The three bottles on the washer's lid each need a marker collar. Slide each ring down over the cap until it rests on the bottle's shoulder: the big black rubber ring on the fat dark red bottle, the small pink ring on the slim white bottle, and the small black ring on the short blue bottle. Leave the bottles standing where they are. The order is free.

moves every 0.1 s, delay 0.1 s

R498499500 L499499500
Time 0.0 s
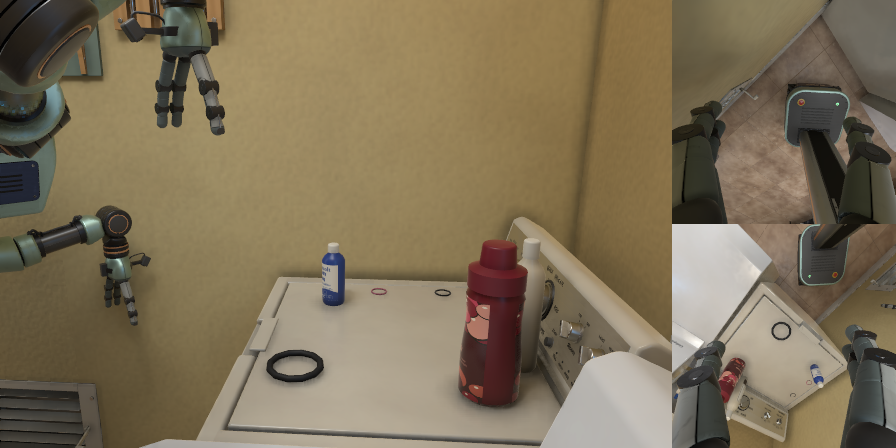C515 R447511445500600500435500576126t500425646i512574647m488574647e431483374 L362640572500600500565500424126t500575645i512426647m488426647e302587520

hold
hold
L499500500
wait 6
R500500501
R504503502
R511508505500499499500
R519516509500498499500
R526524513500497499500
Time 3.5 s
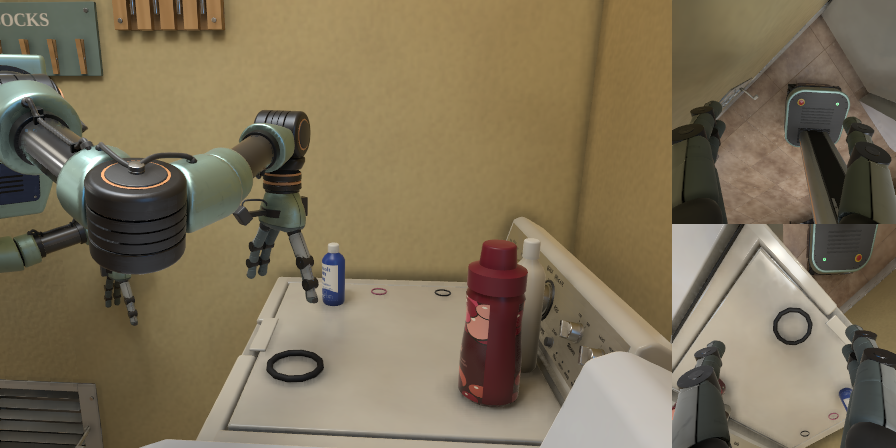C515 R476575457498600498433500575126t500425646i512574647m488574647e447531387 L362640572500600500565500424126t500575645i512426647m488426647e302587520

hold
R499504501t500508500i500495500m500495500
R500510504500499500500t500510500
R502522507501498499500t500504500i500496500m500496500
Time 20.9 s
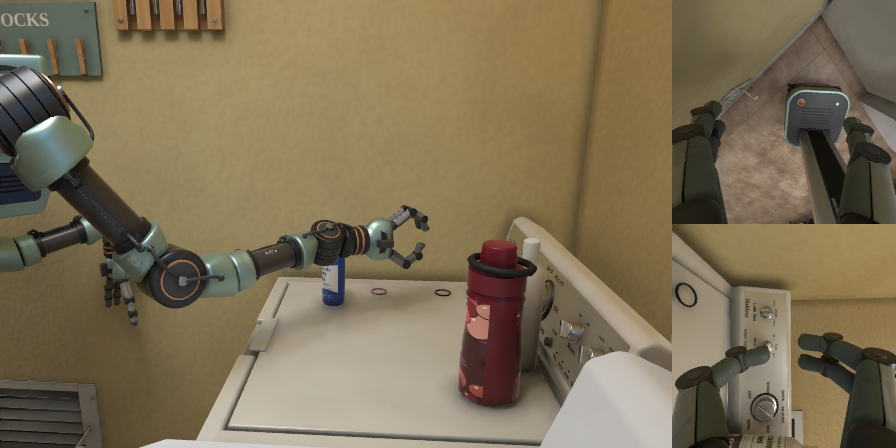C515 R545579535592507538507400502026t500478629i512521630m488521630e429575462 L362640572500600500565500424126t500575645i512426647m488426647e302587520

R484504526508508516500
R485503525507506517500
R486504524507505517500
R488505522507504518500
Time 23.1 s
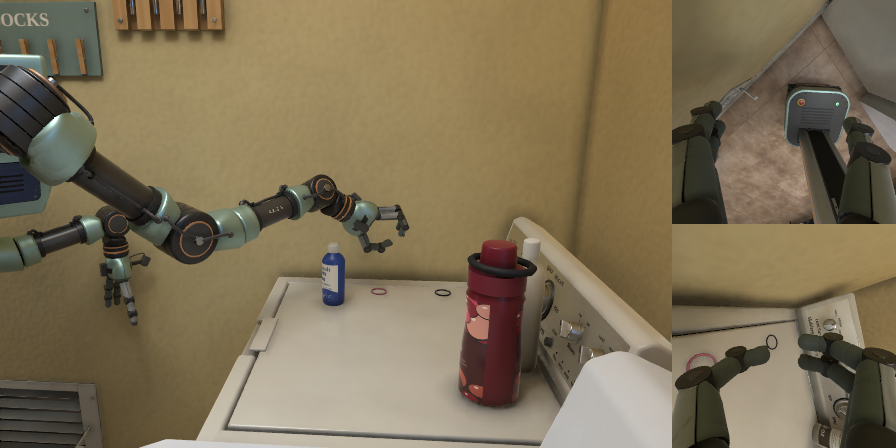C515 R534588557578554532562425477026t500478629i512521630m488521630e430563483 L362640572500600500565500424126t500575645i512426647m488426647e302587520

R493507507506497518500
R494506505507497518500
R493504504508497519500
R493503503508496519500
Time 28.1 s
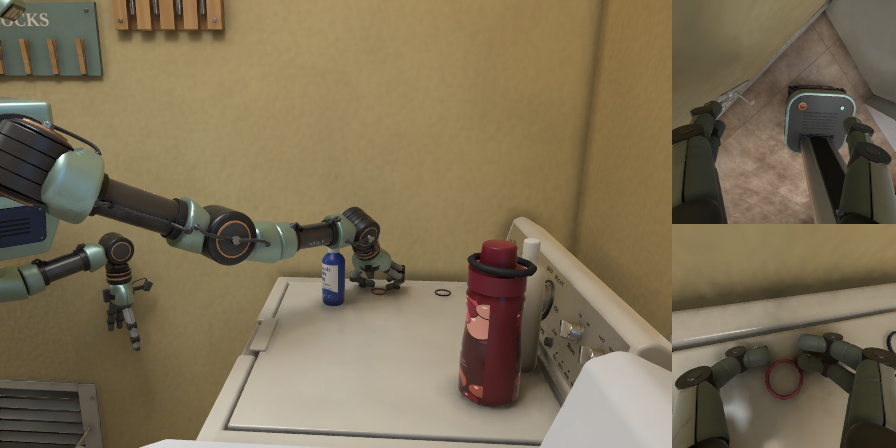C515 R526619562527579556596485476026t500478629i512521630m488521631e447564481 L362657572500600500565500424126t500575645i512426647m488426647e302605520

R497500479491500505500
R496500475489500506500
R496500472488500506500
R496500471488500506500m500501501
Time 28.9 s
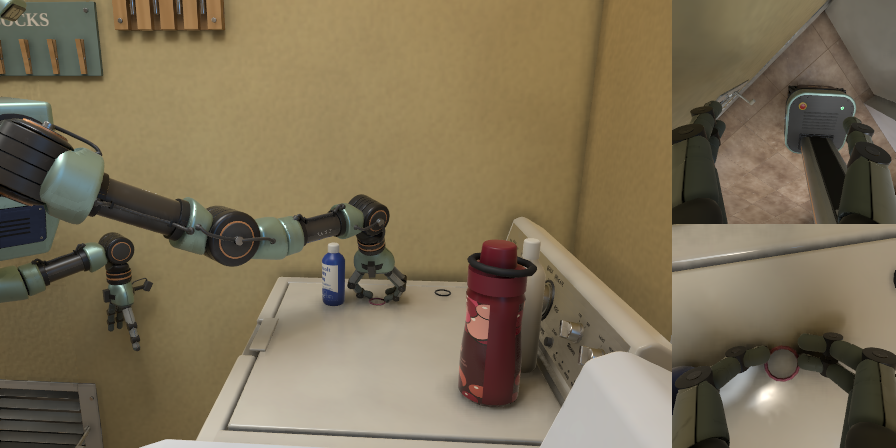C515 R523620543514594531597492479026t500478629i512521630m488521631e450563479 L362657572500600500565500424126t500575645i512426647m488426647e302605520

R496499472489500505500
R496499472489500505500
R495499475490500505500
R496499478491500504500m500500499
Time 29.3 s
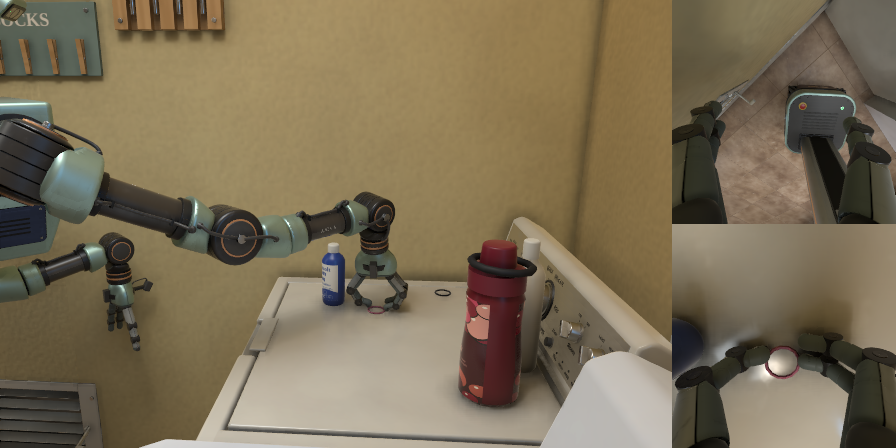C515 R522620531508599515598496480026t500478629i512521630m488521631e451562477 L362657572500600500565500424126t500575645i512426647m488426647e302605520

R497499483493500503500
R497499487495500502500
hold
R498500497499500501500
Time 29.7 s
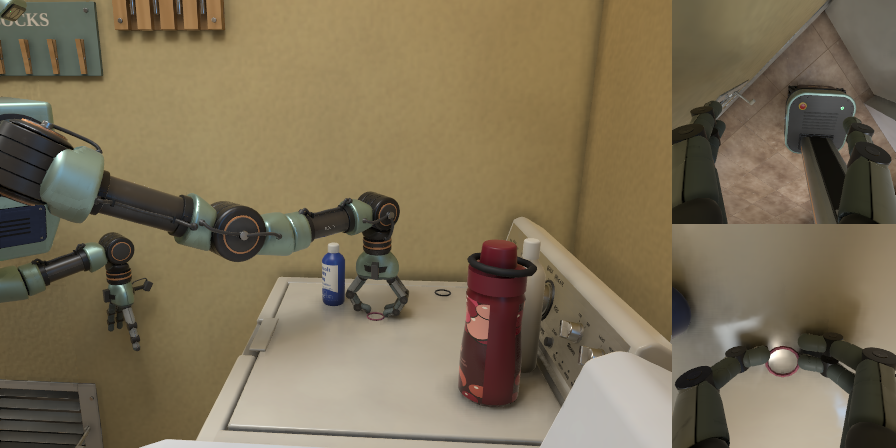C515 R521620523503600504598498480026t500478629i512521630m488521630e452560477 L362657572500600500565500424126t500575645i512426647m488426647e302605520

hold
hold
R498493499499500500500t500496500i500504500m500504500
R498488498t500491501i500509500m500509500
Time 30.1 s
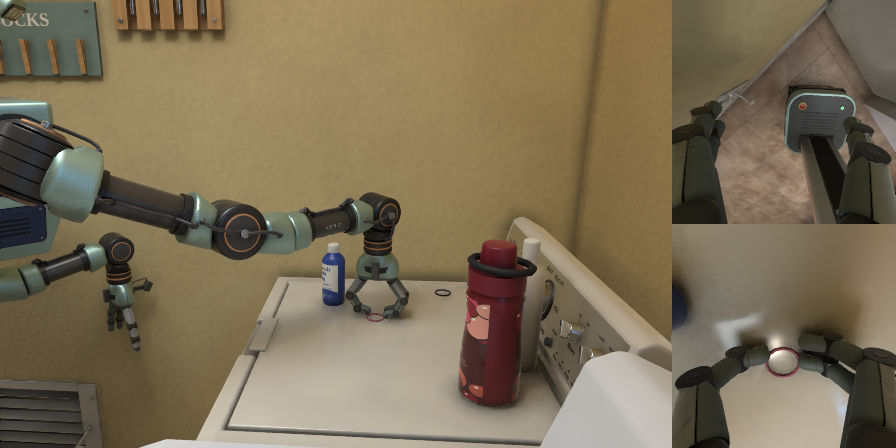C515 R521621523502600504598499480027t500478629i512521630m488521630e453559477 L362657572500600500565500424126t500575645i512426647m488426647e302605520

R497486497498500501500
R495489494497500502500
R495497493t500498500
R496507493499500500500
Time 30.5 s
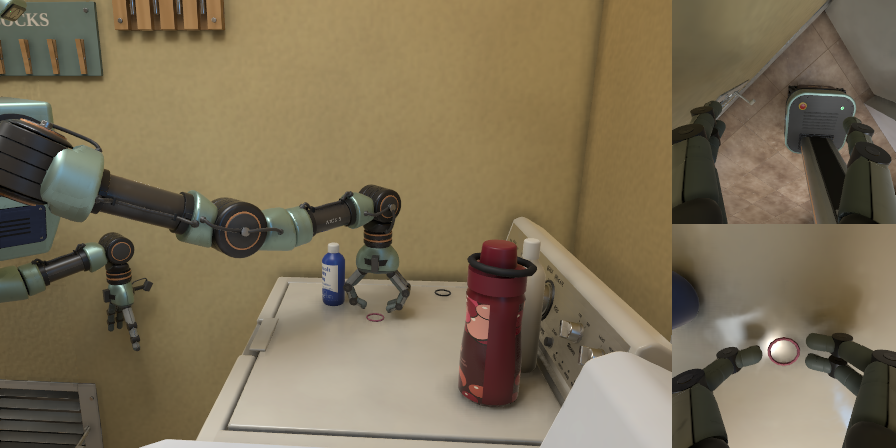C515 R520616522500600501598500480043t500469630i512529631m488529631e453559477 L362657572500600500565500424126t500575645i512426647m488426647e302605520

R497512495
R498509498
R498505499
hold
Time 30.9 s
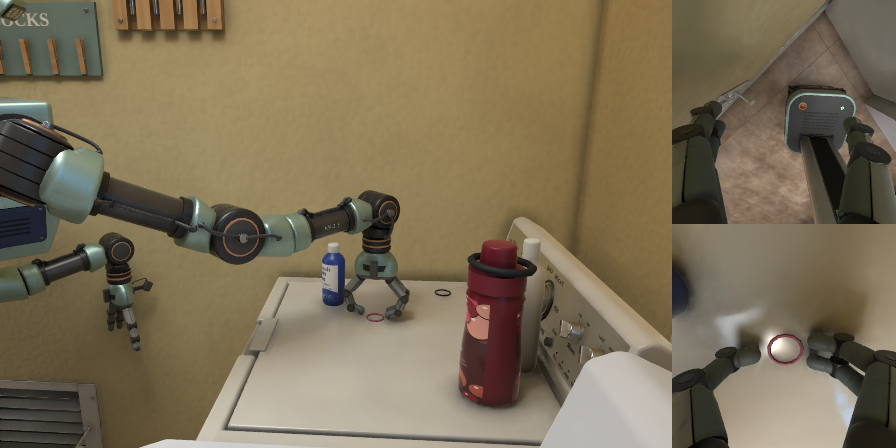C515 R519620520500600500598500480044t500469630i512530631m488530630e452561476 L362657572500600500565500424126t500575645i512426647m488426647e302605520

hold
hold
R498499499
R498500499
hold
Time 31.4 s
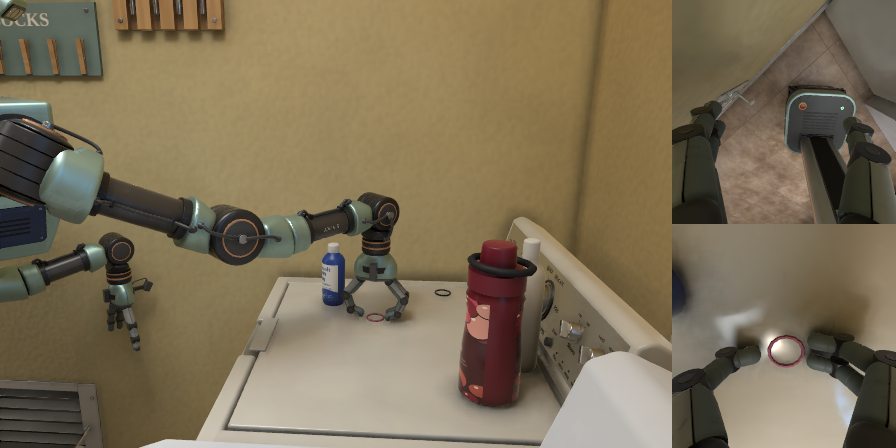C515 R519621520500600500598500480044t500469630i512530631m488530630e452562476 L362657572500600500565500424126t500575645i512426647m488426647e302605520

R499500500
R499500500
R499501499
Rt500510500i500492500m500492500
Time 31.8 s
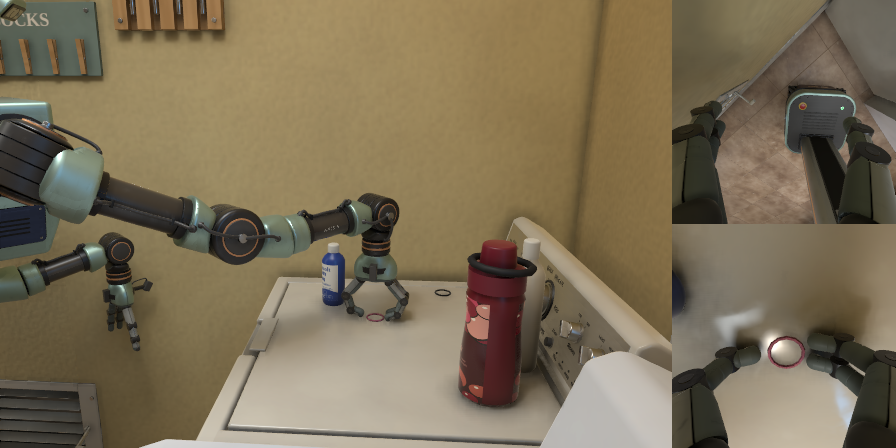C515 R519621520500600500598500480044t500469630i512530630m488530630e452561476 L362657572500600500565500424126t500575645i512426647m488426647e302605520

Rt500513500i500488500m500488500
Ri500488500m500488500
R499500499t500498500i500501500m500501500
Rt500500497i500502498m500500498
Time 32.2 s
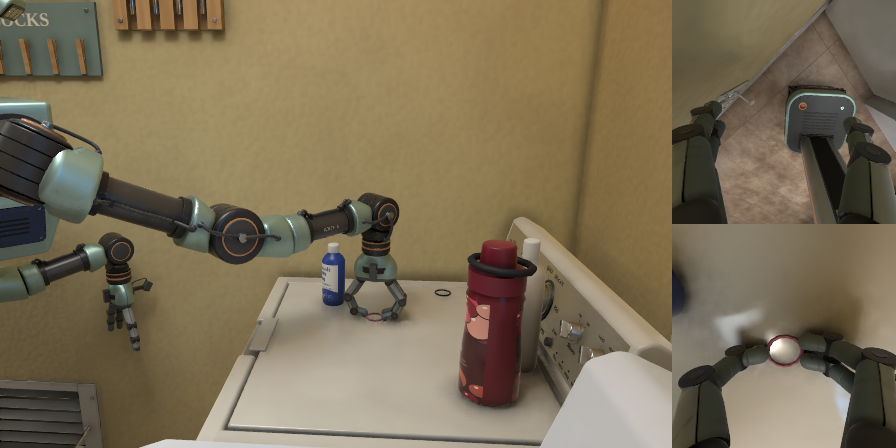C515 R519621520500600500598500480029t500476631i512521631m488523631e452561476 L362657572500600500565500424126t500575645i512426647m488426647e302605520

Rt500501497m500499498
Rt500503499i500498500m500497500
Rt500502500i500499500m500498500
hold
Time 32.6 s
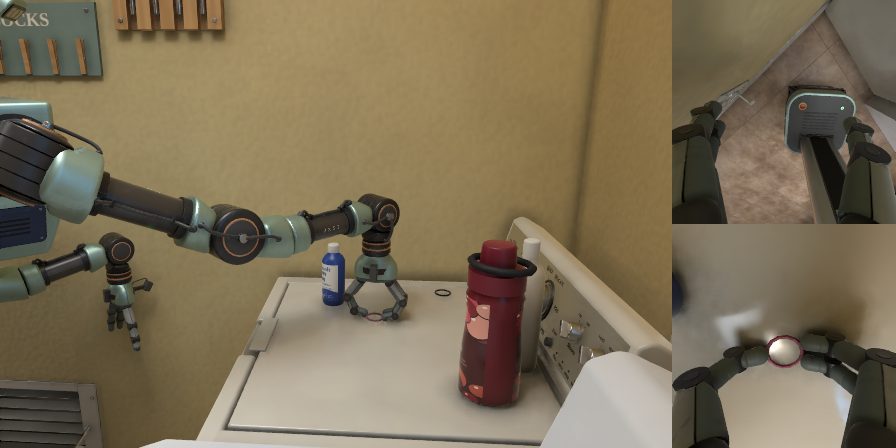C515 R519621520500600500598500480030t500476629i512522630m488524630e452561476 L362657572500600500565500424126t500575645i512426647m488426647e302605520

Rm500498500
hold
R499497499i500499500
R499493499t500503499m500497499
R500486498t500502499m500497499
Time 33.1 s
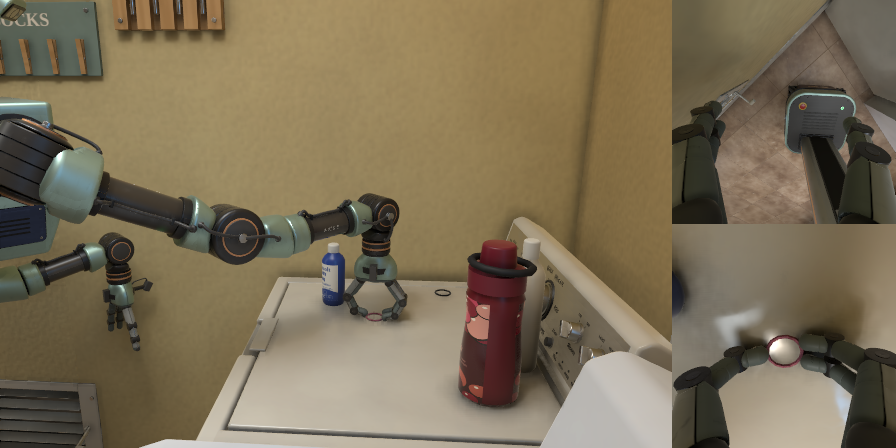C515 R519621520500600500598500480029t500476629i512522630m488524630e452561476 L362657572500600500565500424126t500575645i512426647m488426647e302605520

R504480495500500499500
R511472490500499497500t500503499m500497499
R520467483500497494500i500498500
R527463478499497492500m500496499
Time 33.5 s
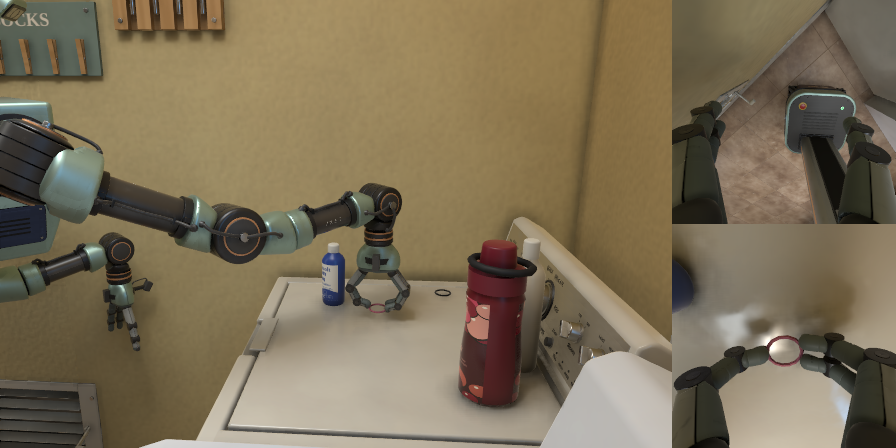C515 R523612518503600500598497482029t500477629i512522630m488524630e454560474 L362657572500600500565500424126t500575645i512426647m488426647e302605520

R529463475499497492500
R530462473499497491500t500504499
R528464473499496491500i500497499
R529462472499496491500m500495499
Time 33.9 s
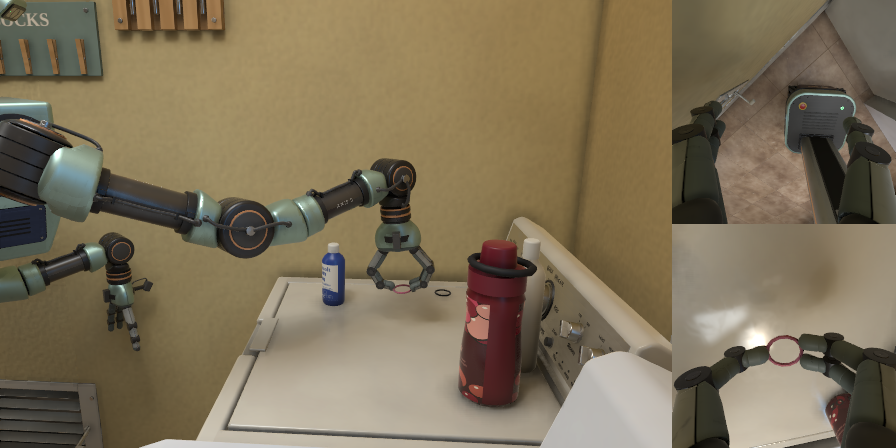C515 R534599509513599499598487486029t500477629i512522630m488523631e458557470 L362657572500600500565500424126t500575645i512426647m488426647e302605520

R528464472499496491500
R529464471499496490500m500495498
R528464470500496489500
R528463469500496489500t500505498
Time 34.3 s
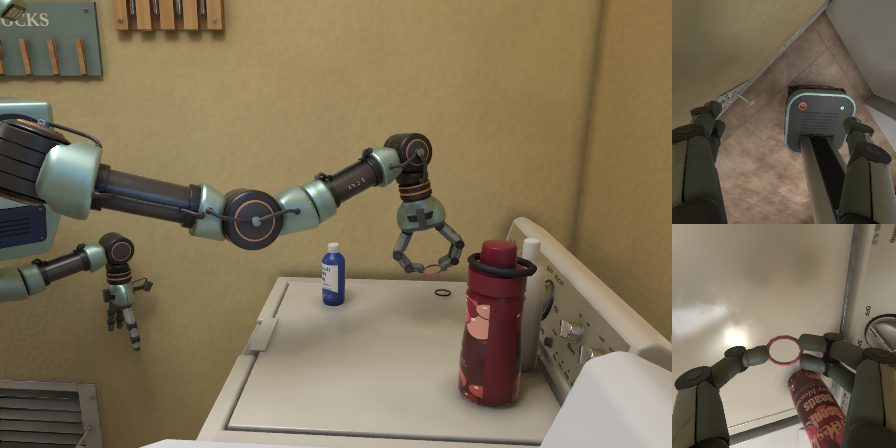C515 R548582496528596499596472492028t500477630i512521630m488523631e463550463 L362657572500600500565500424126t500575645i512426647m488426647e302605520

R526464469499496489500
R526465469499497489500
R526465469499497489500
R526467468499496489500
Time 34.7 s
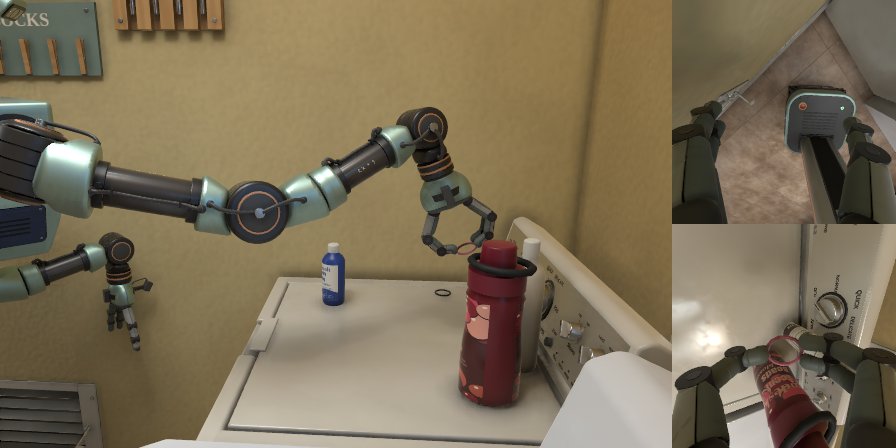C515 R559570484541591501591459497028t500477630i512521630m488523631e466546458 L362657572500600500565500424126t500575645i512426647m488426647e302605520

R528468467499495488500
R528476468500496487500
R529482470500496487500
R524491476500496490500
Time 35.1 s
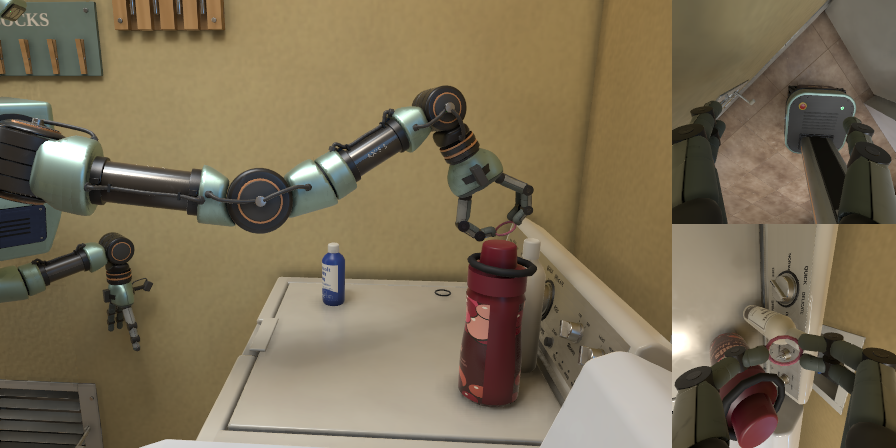C515 R573556469557582503582443503028t500477630i512521630m488523631e469540449 L362657572500600500565500424126t500575645i512426647m488426647e302605520

R517496484500497493500
R509499492
R502499497
R498498500500500499500
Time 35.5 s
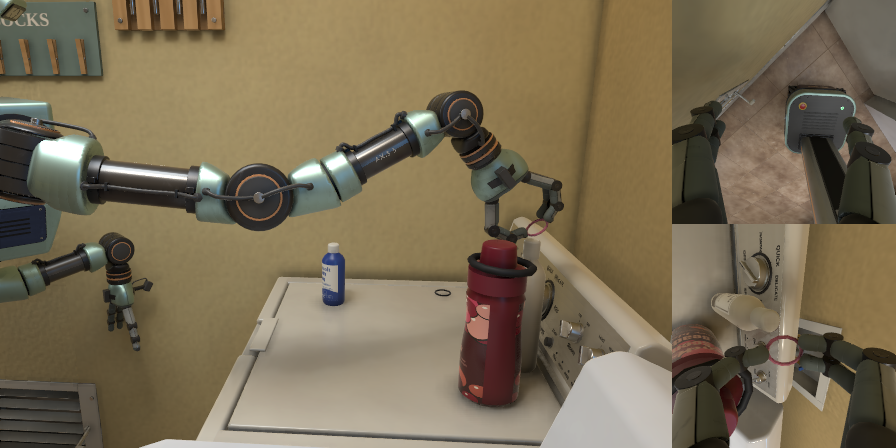C515 R580555464563577505577436506028t500477630i512521630m488523631e469538446 L362657572500600500565500424126t500575645i512426647m488426647e302605520

R497498500
hold
hold
hold
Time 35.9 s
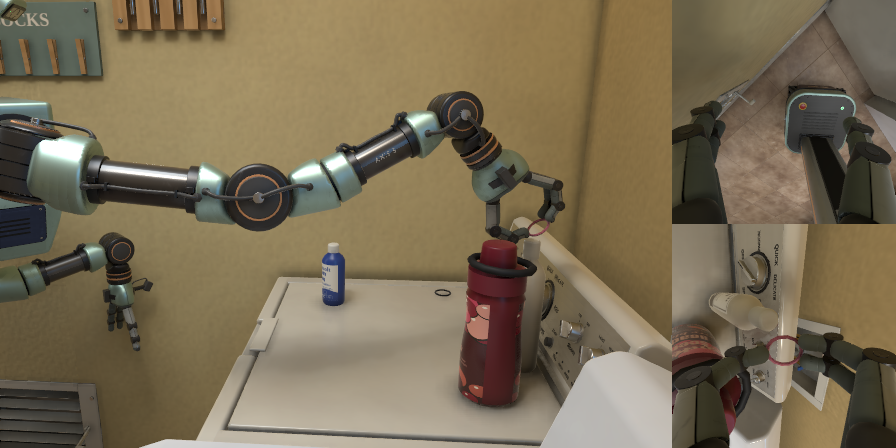C515 R580555463564577505576436506028t500477630i512521630m488523631e469539446 L362657572500600500565500424126t500575645i512426647m488426647e302605520

hold
R497498502
hold
hold
hold
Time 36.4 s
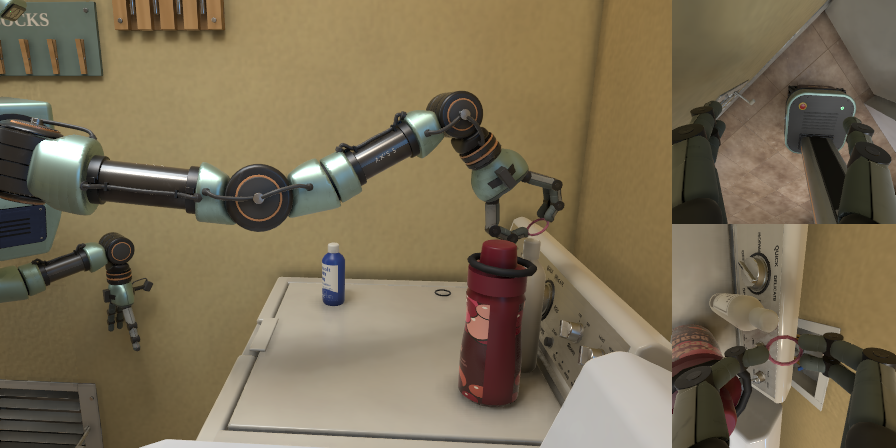C515 R580555464564577505577436506028t500477630i512521630m488523631e469539446 L362657572500600500565500424126t500575645i512426647m488426647e302605520

R498499506
R497499511
R497502515
R497505514
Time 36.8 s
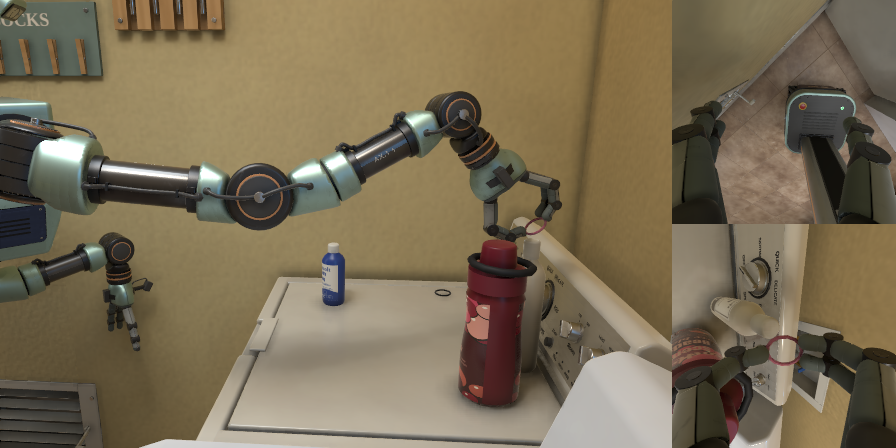C515 R580555467564577505577436506028t500477630i512521630m488523631e469539448 L362657572500600500565500424126t500575645i512426647m488426647e302605520

R497507509
R498508503
R499508500
R500507499
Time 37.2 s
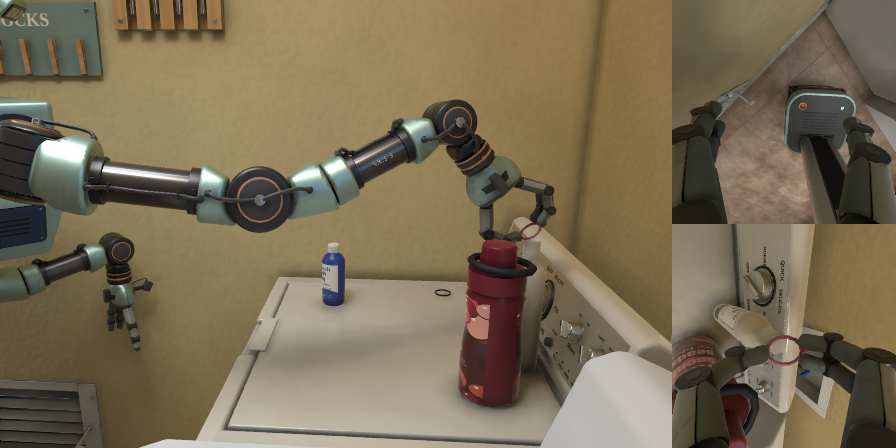C515 R579559470564577505577436506028t500477630i512521630m488523631e469540450 L362657572500600500565500424126t500575645i512426647m488426647e302605520

R499507500
R499506500
hold
R499500500
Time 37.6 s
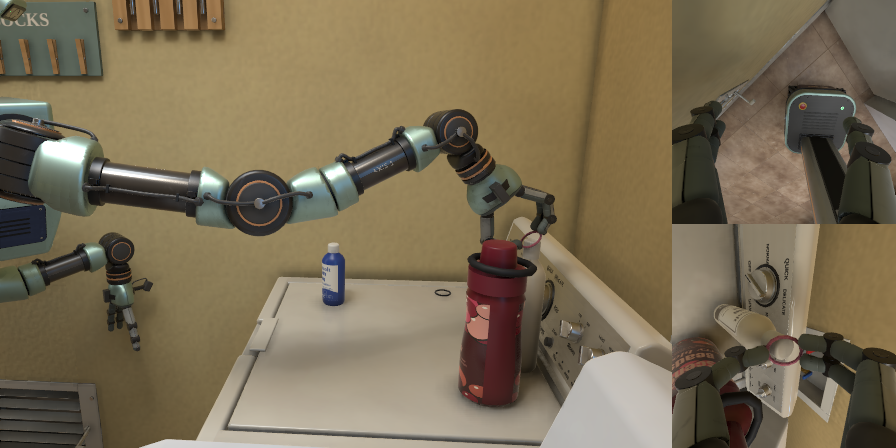C515 R580562470564577505577436506028t500477630i512521630m488523631e469541449 L362657572500600500565500424126t500575645i512426647m488426647e302605520

R498499500
hold
hold
R499499500
R500499501t500504499m500496498
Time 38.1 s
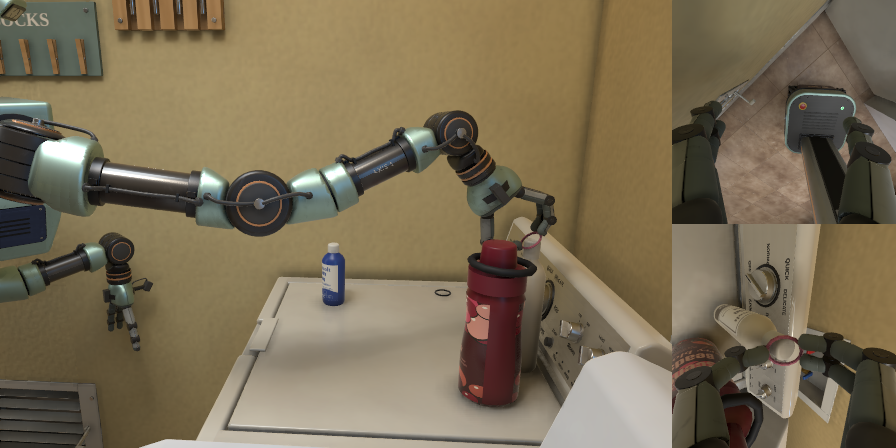C515 R580563470564577505577436506028t500477630i512521630m488523631e468542449 L362657572500600500565500424126t500575645i512426647m488426647e302605520

Rt500501500i500499500m500499500
R500497501t500499500i500501500m500501500
R500497500t500498500i500503500m500503500
R501496500t500496500i500504500m500504500
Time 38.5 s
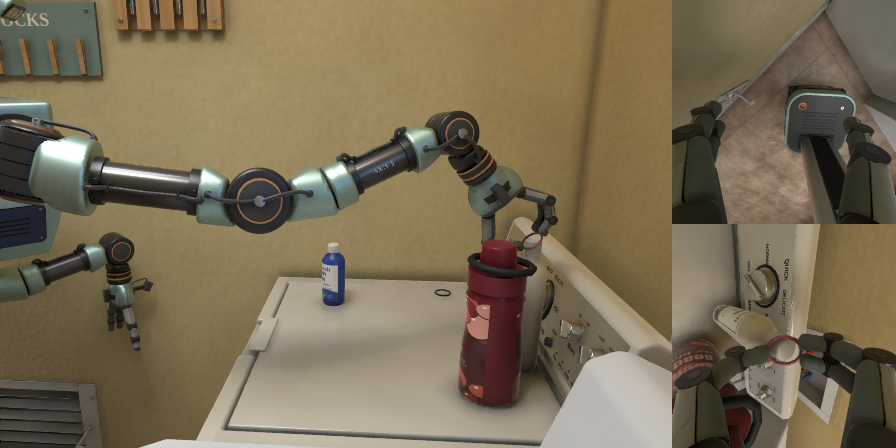C515 R581563470564577505577436506029t500476630i512521630m488523631e469540450 L362657572500600500565500424126t500575645i512426647m488426647e302605520

R500495500t500496500i500504500m500504500
R499495500t500496500i500503500
R498495500
R498495500
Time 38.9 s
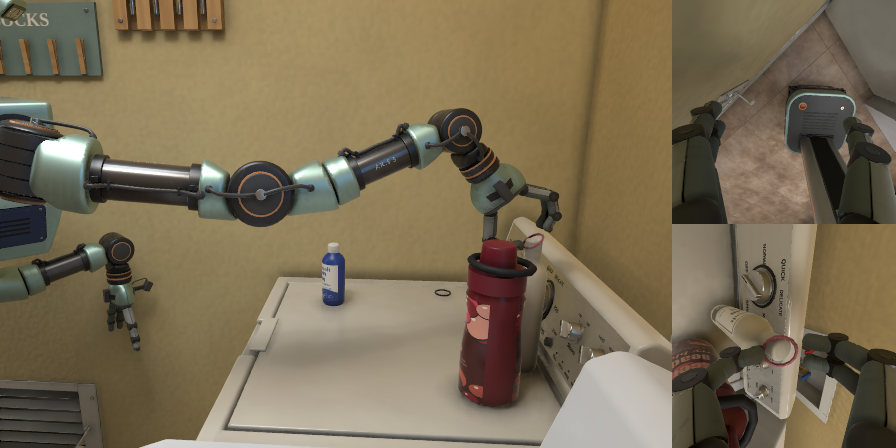C515 R581562470564577505577436506038t500472630i512526630m488527631e469538451 L362657572500600500565500424126t500575645i512426647m488426647e302605520

R497495500
R497496500
R498497500
Rt500500499
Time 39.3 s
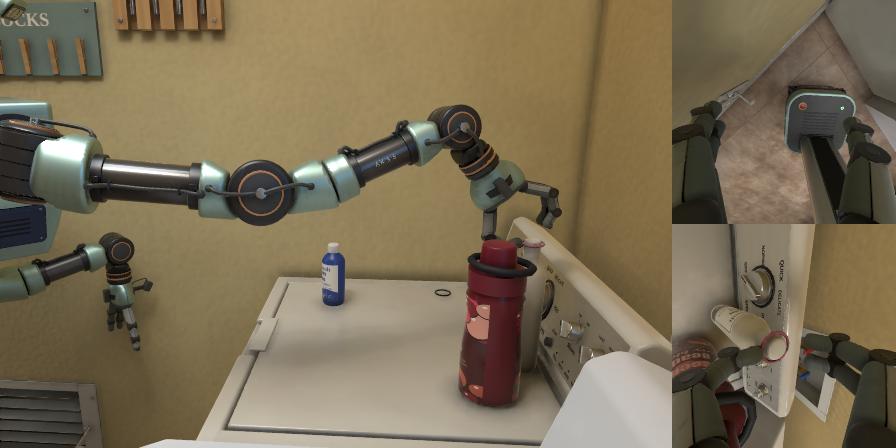C515 R581560470564577505577436506040t500470630i512527630m488528631e469538451 L362657572500600500565500424126t500575645i512426647m488426647e302605520

R497498500
R495499500t500501500
R494499499t500501500
R494498499499500500500
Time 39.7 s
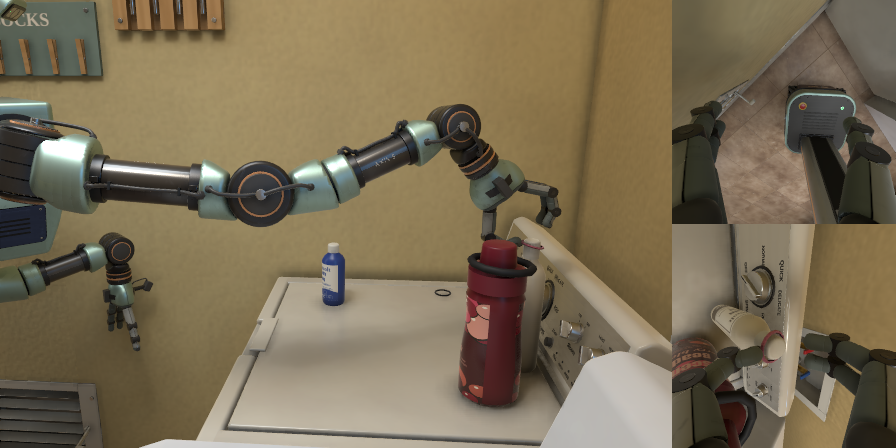C515 R581560470564577505576436506039t500471629i512527630m488528631e469539450 L362657572500600500565500424126t500575645i512426647m488426647e302605520

Ri500501500
hold
hold
R498498500502501500500
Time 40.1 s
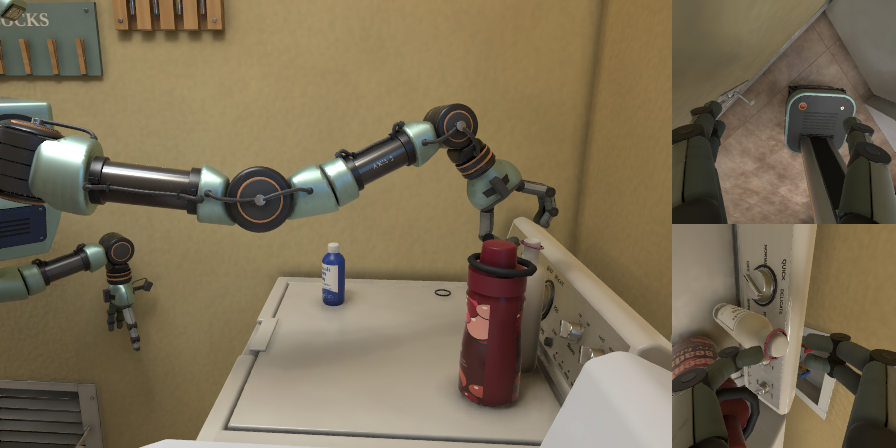C515 R580560470564577505577436507039t500471629i512527630m488528631e469540450 L362657572500600500565500424126t500575645i512426647m488426647e302605520

R498497500503504500500
R499496500506507500500
R499496501508510500500
R499497500510512501500
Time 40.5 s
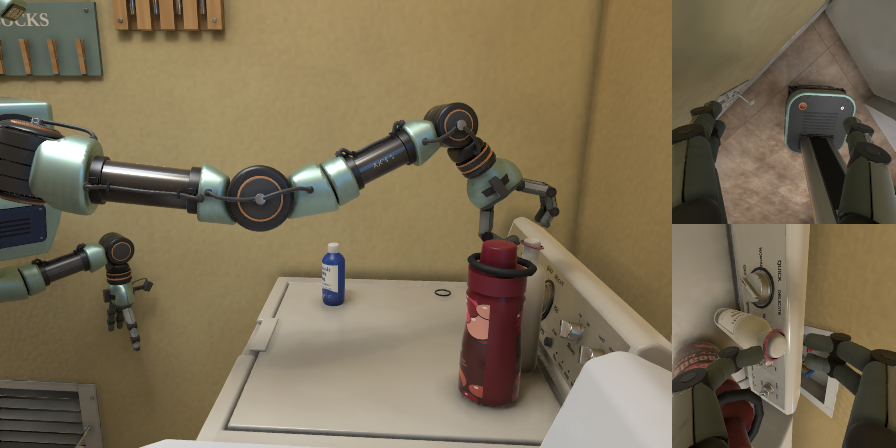C515 R580559470564577505577436495039t500471629i512527630m488528631e469539450 L362657572500600500565500424126t500575645i512426647m488426647e302605520

R499497500512514501500
R499497500513515501500
R499498500513516500500
R499498500512515500500
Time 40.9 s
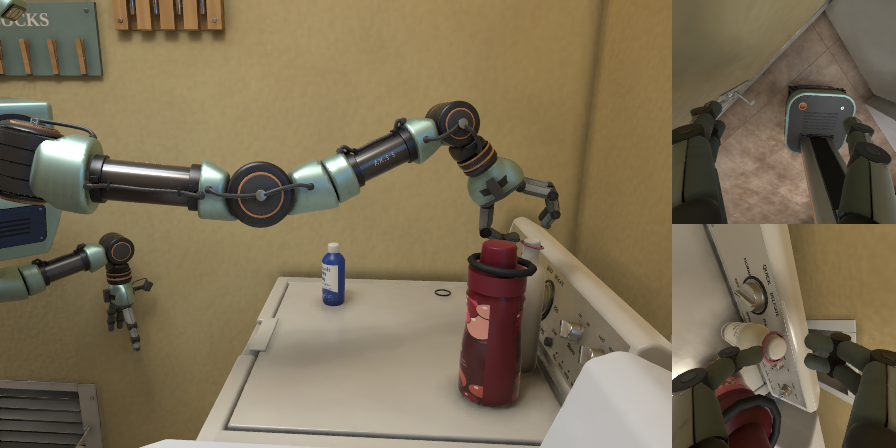C515 R581559470564577505574441467039t500471629i512527630m488528631e469538450 L362657572500600500565500424126t500575645i512426647m488426647e302605520

R499499500512515501500
R499499500513515501500
R499499501513514501500
R499499500512514501500
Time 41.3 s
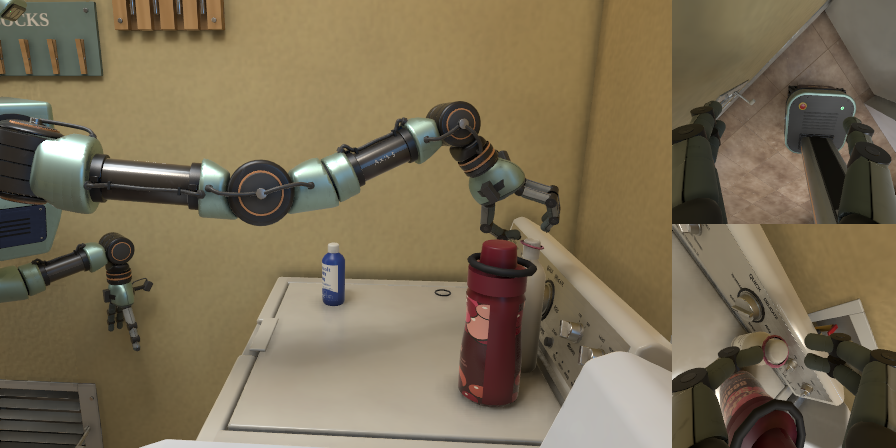C515 R581559470564577505566449445039t500471629i512527630m488528631e469538451 L362657572500600500565500424126t500575645i512426647m488426647e302605520

R500499500512515501500
R499499500512515501500
R499500500512515500500
R499500500512515500500
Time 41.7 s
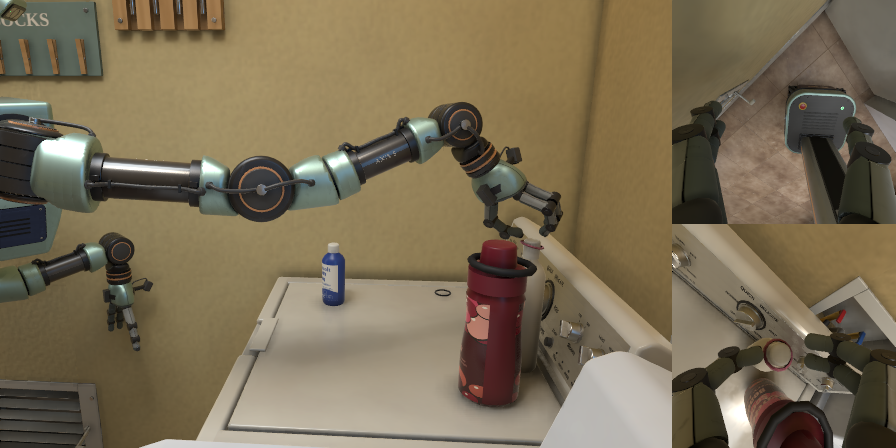C515 R582560470564577505551463422039t500471629i512527630m488528631e469537451 L362657572500600500565500424126t500575645i512426647m488426647e302605520

R499500499513515501500
R498500500513515501500
R498500500512515501500
R498500500510513501500
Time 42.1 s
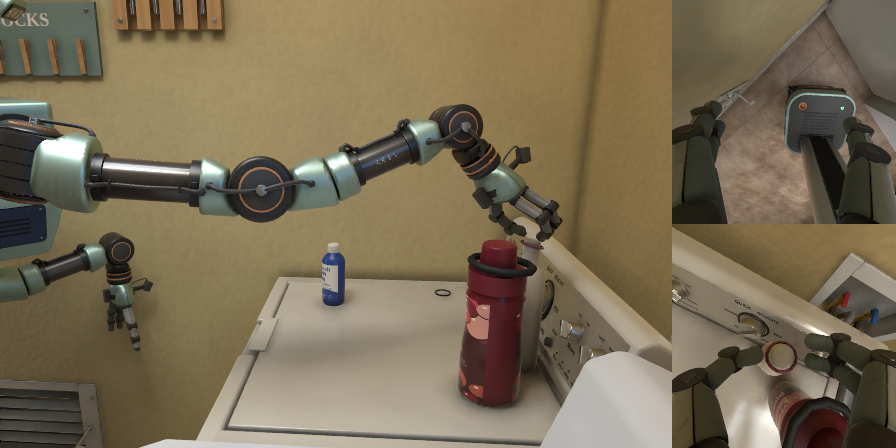C515 R582560470564577505535477409039t500471629i512527630m488528631e469536451 L362657572500600500565500424126t500575645i512426647m488426647e302605520

R499500500509510500500
R498503500506506500500
R498505499503503500500
R498503500
